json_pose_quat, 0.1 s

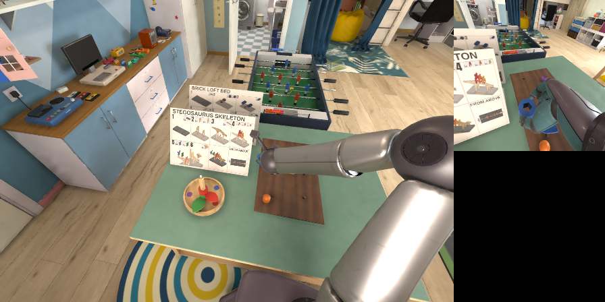R 548 220 202, 24 44 -87, 87 -48 0, 22, tips 15 21 124, 15 72 125, 7 45 62, -10 43 56, -22 42 51. Base. Camera 5 171 812, 63 24 -73, 36 -93 0
{"arm": {"position": [0.548, 0.220, 0.202], "rotation": [0.131, -0.833, -0.490, -0.222], "gripper": 0.022, "thumb": [0.015, 0.021, 0.124], "index": [0.015, 0.072, 0.125], "middle": [0.007, 0.045, 0.062], "ring": [-0.010, 0.043, 0.056], "little": [-0.022, 0.042, 0.051]}, "base": [0.000, 0.000, 0.000]}

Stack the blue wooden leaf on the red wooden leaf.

{"arm": {"position": [0.529, 0.249, 0.214], "rotation": [0.156, -0.772, -0.581, -0.206], "gripper": 0.007, "thumb": [0.017, 0.044, 0.118], "index": [0.018, 0.049, 0.118], "little": [-0.021, 0.041, 0.051]}}
